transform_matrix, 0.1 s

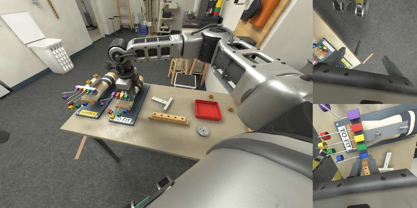R 484 -130 940, 7 -6 -100, 74 -67 9, 22. L 334 227 1095, 0 0 -100, 0 100 0, 110. Base. Head -31 47. Camera 108 -40 1279, 58 -35 -73, -51 -86 0
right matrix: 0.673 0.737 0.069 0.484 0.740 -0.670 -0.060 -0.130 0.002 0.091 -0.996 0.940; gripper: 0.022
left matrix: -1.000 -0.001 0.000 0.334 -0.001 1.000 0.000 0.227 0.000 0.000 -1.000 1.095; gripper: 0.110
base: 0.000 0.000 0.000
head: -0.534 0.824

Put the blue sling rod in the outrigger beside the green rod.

right matrix: 0.673 0.736 0.069 0.484 0.740 -0.670 -0.059 -0.132 0.003 0.091 -0.996 0.936; gripper: 0.010
